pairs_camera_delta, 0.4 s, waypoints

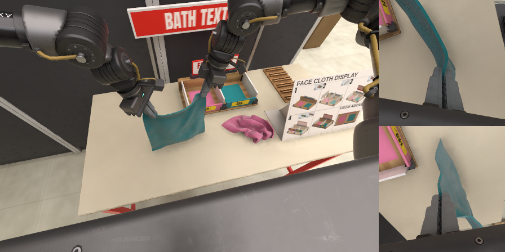R 54 -124 598, -25 56 79, 19 83 -53, 3. L -126 -42 548, 25 47 85, -30 87 -39, 3. Base. Head -12 58. Camera 721, 0 -53 -85

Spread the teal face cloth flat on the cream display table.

R: position x=+37 y=-58 z=-16 rotation rx=+0.4 ry=-1.2 rz=-1.8 grip=-3 | L: position x=+0 y=-95 z=+7 rotation rx=+2.5 ry=+3.5 rz=+6.5 grip=-3 | base forward=+0 left=+0 turn_left=+0.0
